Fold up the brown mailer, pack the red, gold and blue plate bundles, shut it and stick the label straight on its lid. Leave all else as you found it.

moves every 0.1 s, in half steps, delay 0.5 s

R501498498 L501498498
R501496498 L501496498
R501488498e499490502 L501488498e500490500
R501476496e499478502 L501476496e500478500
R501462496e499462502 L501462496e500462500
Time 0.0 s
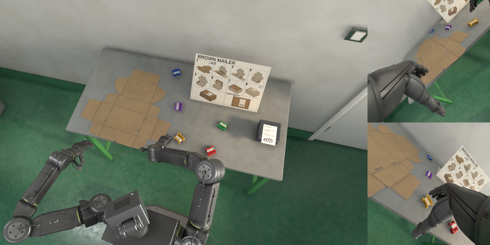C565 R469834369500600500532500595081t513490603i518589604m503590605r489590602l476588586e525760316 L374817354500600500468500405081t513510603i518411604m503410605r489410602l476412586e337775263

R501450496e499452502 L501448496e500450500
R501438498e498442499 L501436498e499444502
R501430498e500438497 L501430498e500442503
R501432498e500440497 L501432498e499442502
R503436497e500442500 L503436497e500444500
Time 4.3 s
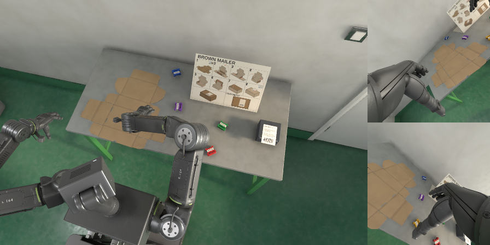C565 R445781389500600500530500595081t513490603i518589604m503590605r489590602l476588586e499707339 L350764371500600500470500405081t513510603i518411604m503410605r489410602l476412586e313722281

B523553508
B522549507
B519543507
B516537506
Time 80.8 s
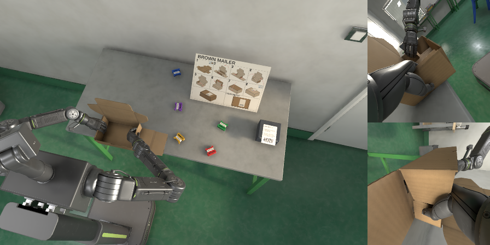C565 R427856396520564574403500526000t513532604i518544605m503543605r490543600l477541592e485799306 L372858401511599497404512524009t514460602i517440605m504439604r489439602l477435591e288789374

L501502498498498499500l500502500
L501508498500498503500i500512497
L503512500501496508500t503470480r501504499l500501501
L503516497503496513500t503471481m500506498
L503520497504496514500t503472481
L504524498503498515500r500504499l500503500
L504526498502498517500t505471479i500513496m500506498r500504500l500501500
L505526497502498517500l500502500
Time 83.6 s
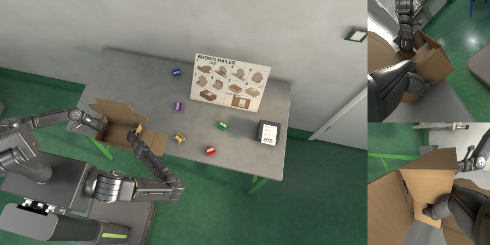C565 R427856396520564574403500526000t513533604i518544605m504543605r491543600l477541592e484799306 L372860402502600500403502524006t514459602i518441604m503440604r489439602l477437592e291788376

Lt504470479
hold
Lr500497500
hold
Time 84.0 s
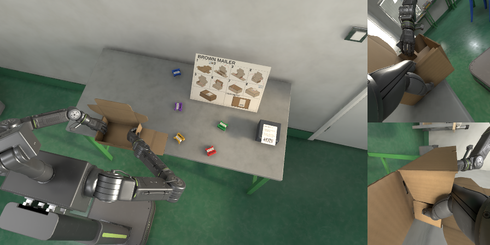C565 R427856396520564574403500526000t513532604i518544605m504543605r491543600l476541592e485799306 L372860401508600497404508525006t514459602i518441604m503441604r489439602l477437592e289789375

L501496498
L503500500500494497500r500504499
L504506498500494503500
L506510499502494507500
Rm500495498r500501501l503497499 L504512498501496508500r500499501
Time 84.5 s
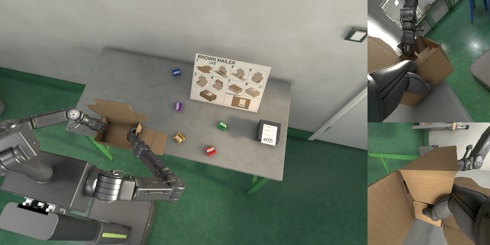C565 R427856396520564574403500526000t513532604i518544605m504543605r490543601l476541592e485799306 L372859401509600497404510526006t515460602i517441604m503441604r489441602l477436592e289789374

L504518498502496510500r500498501
L507522498503496513500t503471479
L507524498503496513500t504472480
L507526498503496515500
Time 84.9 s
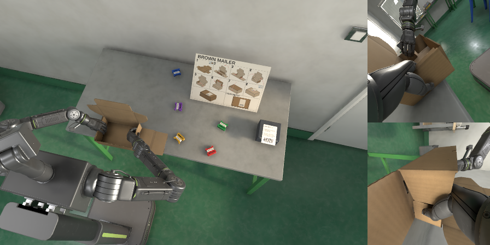C565 R427856396520564574403501526000t513532604i518544605m504543605r490543601l477541591e485799306 L372860401507600498403507525006t515459602i517441604m503441604r489441601l477437592e290789375

hold
L505528497r500501500l500499500
hold
L504528498
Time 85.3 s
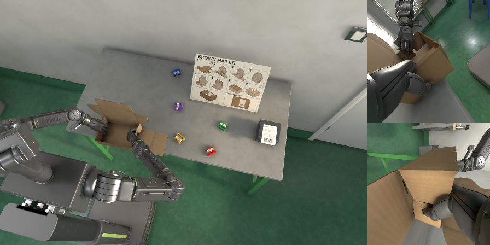C565 R427856396520564574403501526000t513532604i518544605m504542605r490544602l478541592e484799306 L372860401501600500403501524004t515458601i518441604m503441603r489439602l477438592e291788376

Lr500499500l500501500
L504528498
L503528497
Lr500501499l501499500
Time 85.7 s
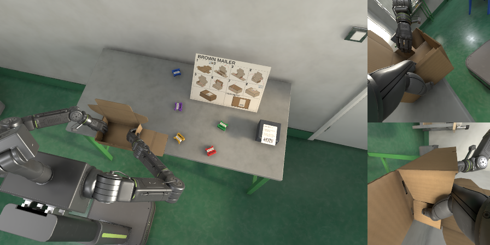C565 R427856396520564574403500526000t513532604i518544605m504542605r490544602l478540592e484799306 L372860401497600501403497523004t515458601i518442604m503441603r489440602l477438592e292788377

Rt502513496m500496497r500499500l501498499 L503530497r500502499
Lr500503499
L503528497l500501500
hold
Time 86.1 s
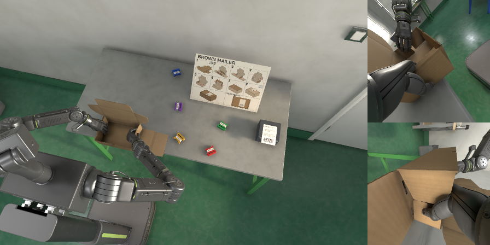C565 R427856396520564574403500526000t513532604i518544605m504542605r490544602l478540592e484799306 L372860401496600502403496523004t515458601i518442604m503441603r489439602l476438592e292788377

Lr500501500
hold
Ll500499500
hold
Lr501500500
hold
Lt503474483i500509498m500504500l500501500
Lt502479488i500506499m500502500
L501530498t501483491i500503500m500501501l501500500
Lt501485492i499502500m500500501
Lt500487493i499501500r499500500
L497528497t500488494i499500500m500499500
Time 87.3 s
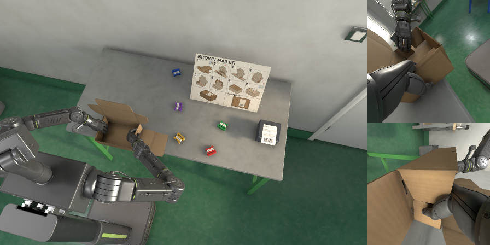C565 R427856396520564574403500526000t513533604i518544605m503543605r490543602l477540592e484799306 L372860401496600502403496523004t515458602i518442604m503441603r490440602l476438592e292788377

Lt500488495
L494526498t500489495i500499500r500499500
L494528498
Rt501512496r500499500l500498499 L494530498t500489495
L494530498494500501500i500499501r500501500
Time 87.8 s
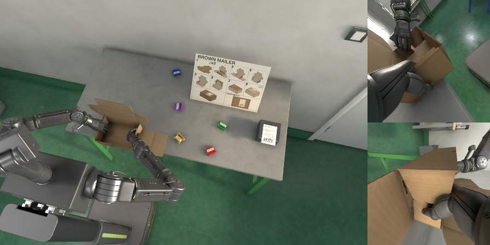C565 R427856396520564574403500526000t513533604i518544605m503543605r490543602l477541592e484799306 L373861401496600503403495523007t515461602i517441604m503441605r490440602l477438592e292788377

Lt500489496r500501500
L500502503500500500500
R500502503500500500500 Lr500499500
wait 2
L498504499r500501500
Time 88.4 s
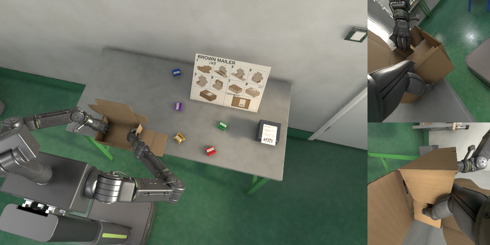C565 R427856395520564574403500526000t513533604i518544605m503543605r490543602l476541592e484799306 L373861402495600504403495523009t515461603i517440605m503440604r489440602l477438592e293788377

L497506497t499490495
L495516496496498499500m500499500r500501500
L492526494494498498500t499487495i500503499m500502500r500501500
L492530494r500501500
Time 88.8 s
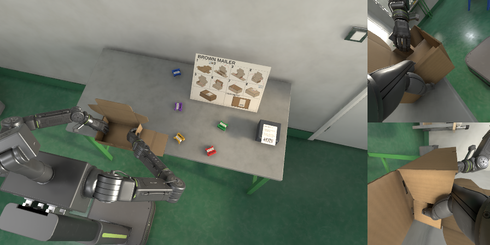C565 R427856396520564574403501526000t513533604i518544605m503543605r490543602l476541591e485799306 L373861402495600504403494523009t515461603i517440605m503440604r489439602l477438592e292788377

L492530494
L491530495494500501500r500501500
L491530495
Rr500499500l502498499
Lr500501500
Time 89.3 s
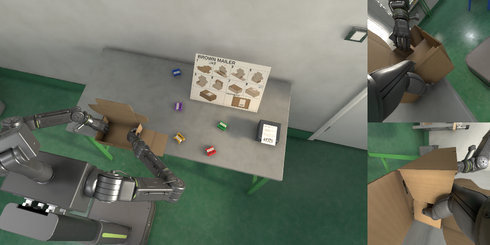C565 R427856396520564574403501526000t513533604i518544605m503543605r490543602l476541591e485799306 L373861402495600504403494523009t515461603i517440605m503439604r489440602l477438592e292788377

hold
hold
L491530495t502478489i500505499m500503499r500502500
L488532495t503470481i500510497m500506498r500503499l501501500
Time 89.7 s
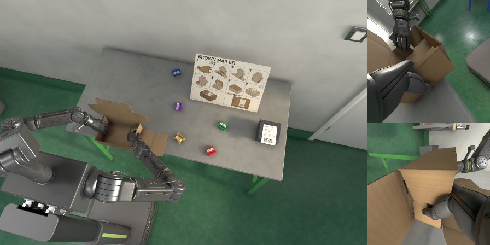C565 R427856396520564574403501526000t513533604i518544605m503543605r490543602l476541591e485799306 L373861402495600504403494523007t514461604i517442604m503441604r489442602l476438592e293788377

Rt501512495m500496498r500498499 L488534495t503469481i500511497
Lt503467481i500511497m500507498r500504499
hold
Ll501501500
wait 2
Ll501501500
Lt504468480
hold
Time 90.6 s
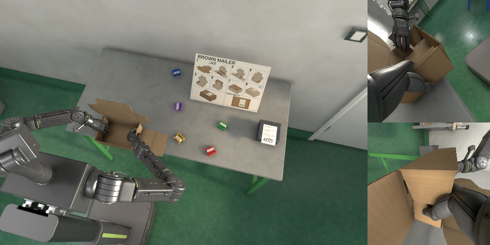C565 R427856396520564574403501526000t512532604i518544605m503543605r489542602l477541591e485799306 L373861402494600504403493523004t514460604i517444604m503443604r489443601l476439592e293788377

Ll501502499
R497502503
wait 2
L491536495494498501500
L491536495495498503500
L491536495496498505500
L491534495495498506500
L491534495496498507500
L491536495496498507500
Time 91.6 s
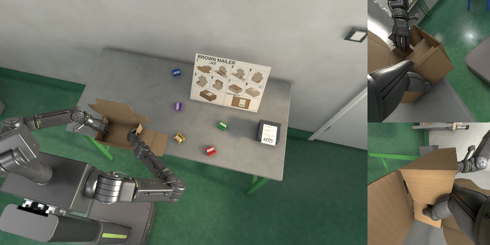C565 R427856396520564574403501526000t512533604i518544605m503543605r489542602l477541591e485799306 L373861402494600504403493523004t514460604i517444604m503443604r489443602l476443591e293788377

L491536495496498507500i500511497
L491534495497498510500
hold
hold
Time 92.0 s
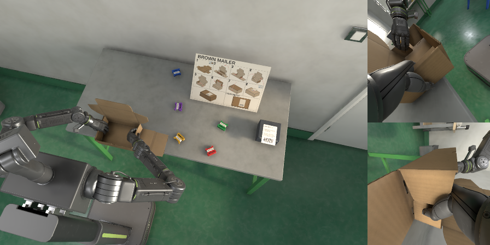C565 R427856396520564574403501526000t512533604i518544605m503543605r489542602l477541591e484799306 L373862402492600505403491523004t514460604i517443604m503443604r489443602l476443591e293788378

L491534495496500505500
Rt502512496r501497499l501498499
hold
hold
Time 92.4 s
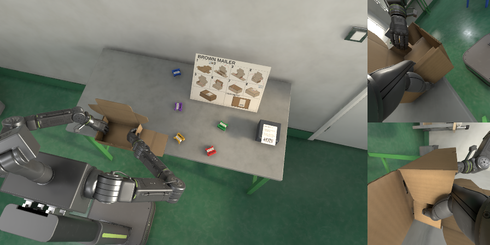C565 R427856396520564574403501526000t513533604i518544605m503543605r489542602l477541591e484799306 L373862402489599505403488522004t514460604i517443604m503443604r489443601l476443591e294788378

L491528495t503475487i500508498m500504499r500502500
L492522494495500503500t501491497i500503500m500502500r500501500
L491516492494498501500t500501500i500499500m500499500r500499500l500499500
L491510492493498499500t500501500m500499500r500499500l500498500
L492504491t500501499i500498500m500498500r500498500l500497500
L492498491494500498500t500501499i500498500m500498500r500497500l500497500
L495496491t500507499i500494500m500494500r500494500l501494500
L499494492495500496500t500522500i500486501m500488501r500489500l502492500
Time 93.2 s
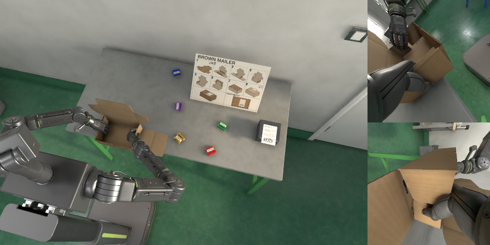C565 R427856396520564574403501526000t513532604i518544605m503543605r490541602l477540591e484799306 L373862402489599505403488523005t513461605i517443604m503443604r489443602l476443591e294788378

L504494493t500528500i501482501m500484501r500485500l501487501
L506496492i501485501m500487501r500488500l501490501
L508496494i501493500m501493500r501494500
L509498495i501500500m501499500r501500500
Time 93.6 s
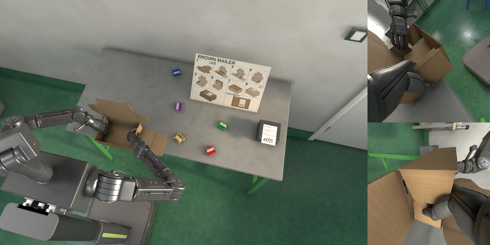C565 R427856396520564574403501526000t513532604i518544605m503543605r490541602l477541591e485799306 L373861401490599503403489522010t513463604i517441604m503440604r489440602l475440591e293788378

L511498496i500503500m500503500r500503500
L511500496500500503500i500504500m500504500r500504500
L508502496502500507500i499504500m500505500
L505506497502500510500i500505500
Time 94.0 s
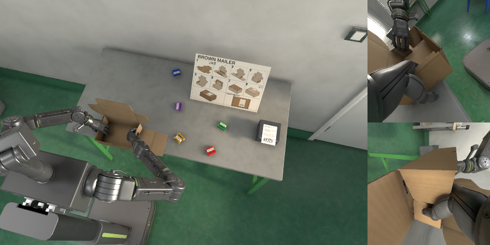C565 R427856396520564574403501526000t513532604i518544605m503543605r490541602l477541591e485799306 L373860400491600501403491522053t513489604i518422605m503424605r489425602l476426592e293788378

L504508498504500511500
L501512498502500510500
L501512498502500507500i500501500
L498516499t499500501
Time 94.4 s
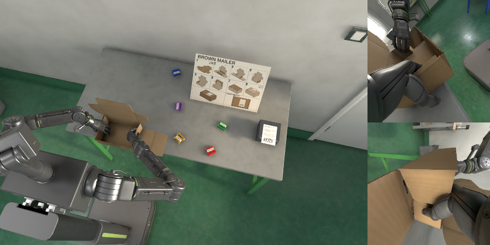C565 R427856396520564574403501526000t513532604i518544605m503543605r490541602l477541591e485799306 L375860400490600501403491522054t513492604i518425605m503426605r489428602l477426592e294788378

hold
hold
hold
Lt500499500i499500501m499499501
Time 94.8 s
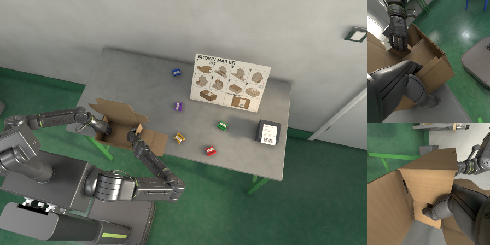C565 R427856396520564574403501526000t513532604i518544605m503543605r490541602l477541591e484799306 L375861400486599502404485522050t513492604i518429605m504429605r490428602l477426592e296788379

hold
hold
Rt500506498i500497499m500498499r500498499l500499500 Lt500499500
R498500499t501500500i500499500m500499500r500499500l501500500 Lm500498501
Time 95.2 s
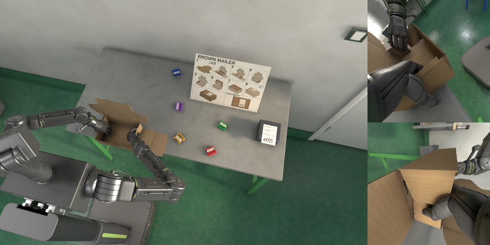C565 R427856396520564574403501526000t513532604i518544605m503543605r490541602l477540591e484799306 L376861400486599502404486522050t512493605i518430605m504430605r490428602l477426592e296789379

Rt500499500i500501500m500501500r500501500l500501500
Rt500499500i500502500m500502500r500502500l499502500
Rt500499500i500503500m500503500r500503500l499502500 Lt501499500i499499500m500497501
Rt500498500i500503500m500503500r500504500l500503500
Rt500491499i500509500m500511500r500510500l500512500 Lt501498500
Rt500484499i500514500m500514500r500514500l500520500 Li499498501
Rt500481499i500518500m500518500r500517500l500521501 Lm499496501
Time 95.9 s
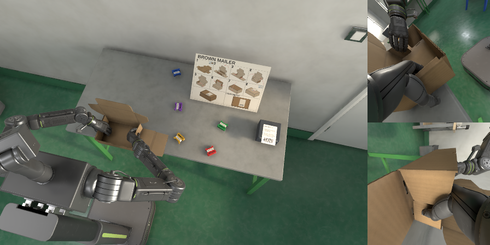C565 R427856396520564574403501526001t513530605i518545605m503543605r489542602l477541591e484799306 L376861400487599502403486522050t512492605i518430605m503430605r490428602l477426592e296789379

Rt500484500i500517500m501517500r500519500l500517501
Rt500491500m501512500r500514500l501510500 Li499498500
Rr500509500l501507499
Lt500500499
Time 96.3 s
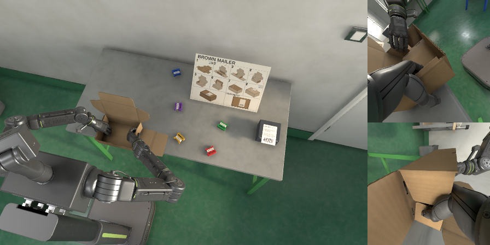C565 R427856396520564574403500526008t512528605i518549605m503548605r489546602l476545591e484799306 L376861400486599502404486522049t513492605i518430605m503430605r490428602l477426592e296789379

Lm500496501
hold
Lt499500500
Lt499500501
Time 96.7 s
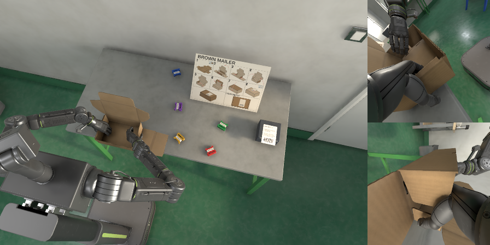C565 R427856396520564574403500526049t512508604i518569605m503569605r489569602l476569592e484799306 L376861400486599502404486522049t513491605i518430606m503430605r490428602l477426592e296789379

Li500497500m500495501
R501498498 Lt500500501
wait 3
R498488493 Li499498500
R496468486
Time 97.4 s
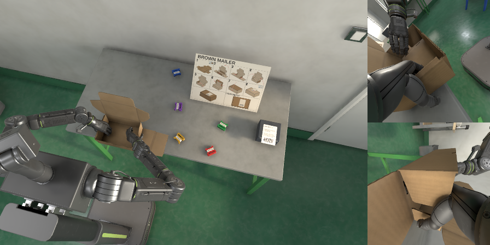C565 R427856396520564574403500526050t512507604i518570605m504570605r489571602l477572592e484799306 L376861400486599502404486522050t512492605i518430605m503430605r490428602l477426592e296789379

R495438475
R492410465497502500500 Li499498501
R500396469490506500500
R514398483478512498500
R531412497468516497500 Lt501499499
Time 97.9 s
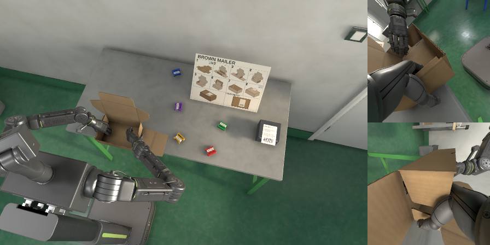C565 R427856395520564574403500526050t512507604i518570605m504570605r489571602l477572592e485799305 L376861400486599502404486522050t512492605i518429605m503430605r490428602l477426592e296789379

R543430507463518498500 Lm500495501
R551444511459520500500
R556452510458520501500 Li499497500
R559462504457518509500
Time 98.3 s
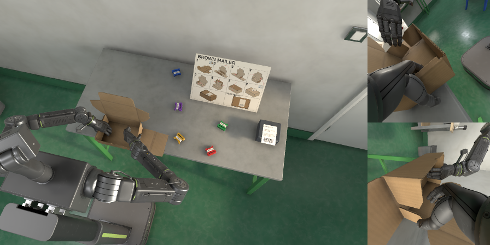C565 R426841391522566572404501528050t512507604i518570605m504570605r489571602l477572592e491791304 L376861400486599502404486522050t512492605i518429605m503429605r490428602l477426592e296789379

R562472497459514515500
R564486488463510524500
R566502479467508530500 Lt500501501
R565518468474504538500
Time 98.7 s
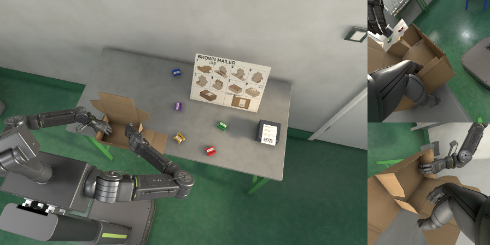C565 R432832391528577558407508535050t512507604i518570605m504570605r489571602l477572592e495784309 L376861400486599502404486522049t513492604i518430605m503430605r490428602l477426592e296789379

R560532461480502543500 Lt499500501m500494502
R557544456488498547500
R554552454495498547500
R549558453498496547500
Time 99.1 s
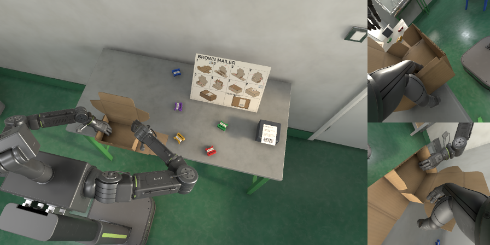C565 R443827390525591534409510541050t512507604i518570605m504570605r489571602l477572592e500773310 L376861400486599502404486522049t513492604i518430605m503430605r490428602l477426592e296789379

R548560451500496547500
R545562452500496547500
R544562453503496547500
R542562452503496547500 Lt501499500
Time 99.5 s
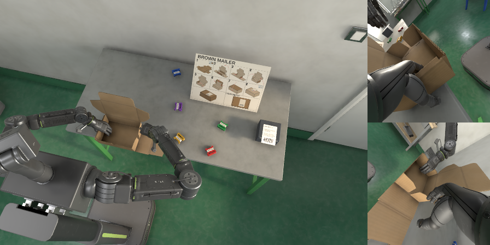C565 R452833383503597523409494540050t512507604i518570605m504570605r489571602l477572592e503768302 L376861400486599502404486522051t512493605i518430605m503429605r490428602l477426592e296789379

R542562452505494548500
R534552458503496541500e468566495
R522534474 Lt500499499
hold
